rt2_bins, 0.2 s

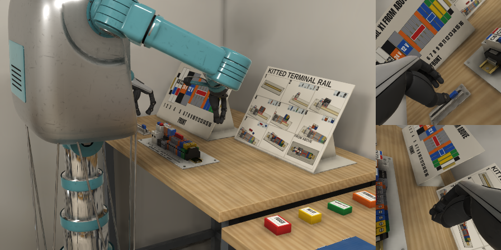R 469 -25 947, 0 0 -100, 76 65 0, 0, tips 12 41 123, 22 47 125, 3 50 126. L 367 344 906, 0 0 -100, -100 7 0, 25, tips 15 -27 125, 21 -67 125, 4 -67 125. Base. Camera -446 -1428 1402, 48 84 -27, 87 -50 0

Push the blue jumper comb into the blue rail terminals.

0 128 128 128 128 128 128 255 128 128 128 128 128 128 128 128 128 128 127 115 128 128 133 210 128 125 127 128 130 128 128 130 128 128 128 128
